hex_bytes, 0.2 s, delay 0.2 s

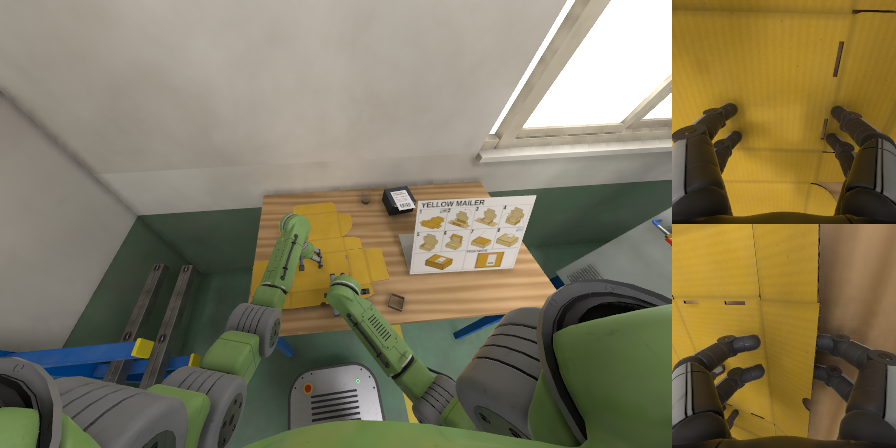R 10 812 295, -4 94 34, 11 34 -93, 45, tips 18 -30 130, 18 30 130, -18 30 131, -18 -30 130. L -126 811 418, 0 100 1, -99 1 -12, 104, tips 18 60 147, 18 -60 147, -18 -60 147, -18 61 147. Base. Head -7 53. Camera 827, 0 80 61, 100 0 0

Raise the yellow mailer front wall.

80070778675C8017FEA5D8008008008008008008008008008008008008008008008008008002BE8008008008008008008008008008008008007FC8007FF800800
